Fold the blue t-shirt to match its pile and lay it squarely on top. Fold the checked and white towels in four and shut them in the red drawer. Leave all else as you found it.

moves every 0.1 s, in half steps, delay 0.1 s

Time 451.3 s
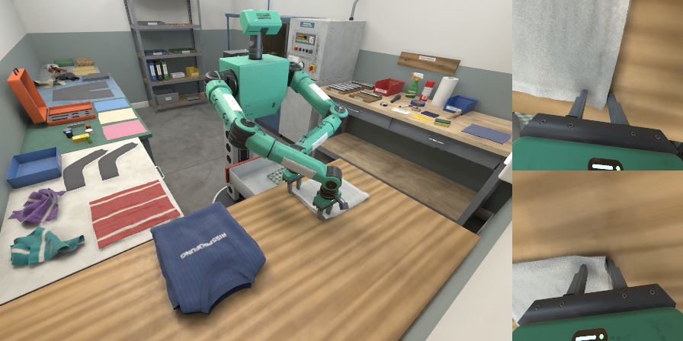C535 R585684426508599507416511447036e496601451 L558685467510599504416511447034e611615535

R503506506499502502492 L506506506499500502493
R503506506 L508506507
R502506505502500501492 L508506507499500502494
R503508506 L508506507
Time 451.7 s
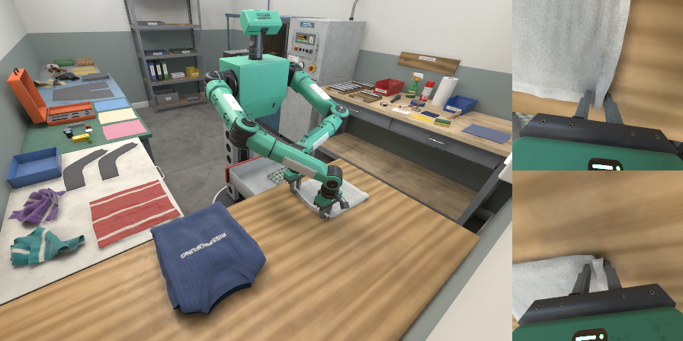C535 R586684427508599507416511447021e497601451 L559685468510599504416510447021e612615536

R502508504499500502494 L506506506500498500493
R503506506 L508506507
R505506507499500502493 L508508507500500500494
R508508509 L511508509
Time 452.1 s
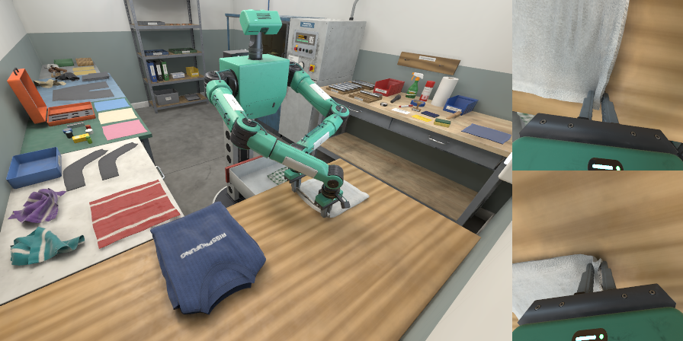C535 R586684427508599507416511447012e498601451 L560685468510599504416510447013e613615536

R508508509 L511506509502500501495
R505506507
R502506504500500500495 L506506506500500500495
hold
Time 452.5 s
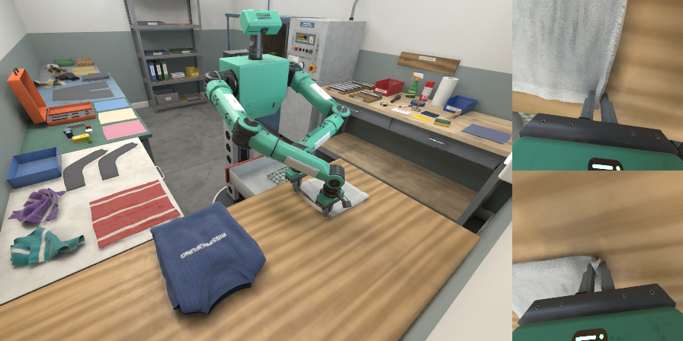C535 R588684428508599507416510447011e499601452 L561685469509599504416510447012e614615537

hold
hold
R500494504498498503496 L504494505499500502500
R502480508 L508478507
R507460511497500505500 L510460510498498503500
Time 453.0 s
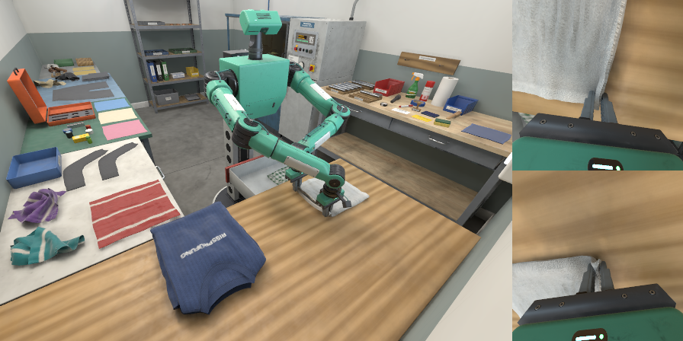C535 R588683428507600507416510447010e499601452 L562684469509600503416510447012e615615537

R508444514497500505497 L509444512497498505492
R512436519495498504500 L512438516497498505500
R516438521496498502497 L515438518498500503496
R520440521498498503500 L519440520499500502500
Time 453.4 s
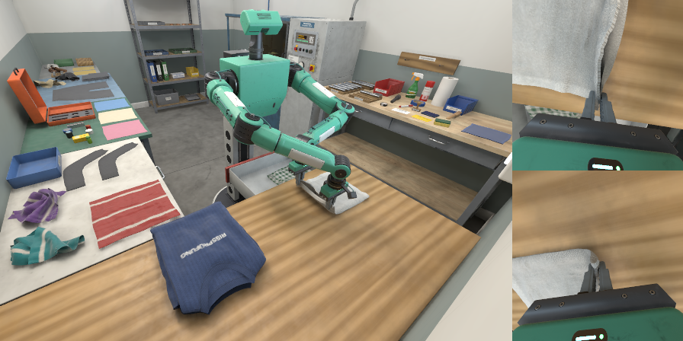C535 R590674430504600505416506446008e500594452 L564674471506600502416506446010e621611540

R522440522 L520442521500498504500e529470514
R521442523498500503500 L520442521
R519442522498500503500 L519440520498498503500
R518440522 L519440520
